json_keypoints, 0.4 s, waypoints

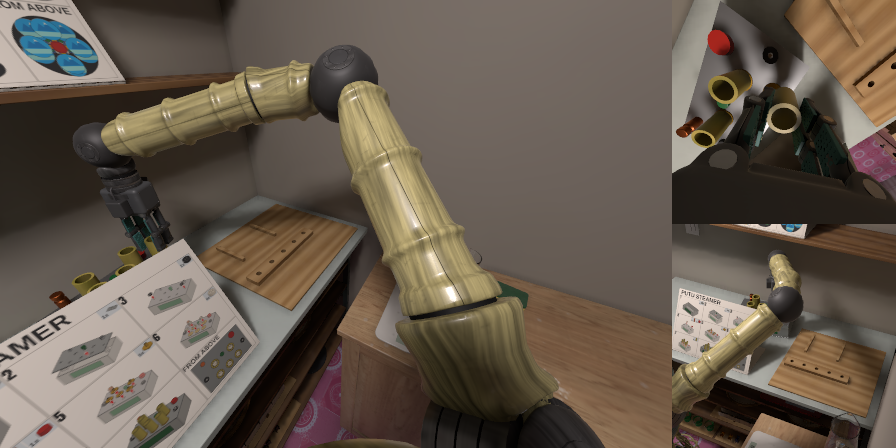R 779 20 200, -2 0 -100, -63 -78 1, 35. Base. Camera 121 -53 574, 66 -50 -56, -60 -80 0
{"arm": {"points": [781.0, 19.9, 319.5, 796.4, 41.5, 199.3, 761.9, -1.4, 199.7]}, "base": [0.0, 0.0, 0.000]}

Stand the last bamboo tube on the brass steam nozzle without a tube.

{"arm": {"points": [783.1, 42.2, 308.4, 788.5, 51.0, 188.5, 775.7, 35.6, 188.4]}, "base": [0.0, 0.1, 0.000]}
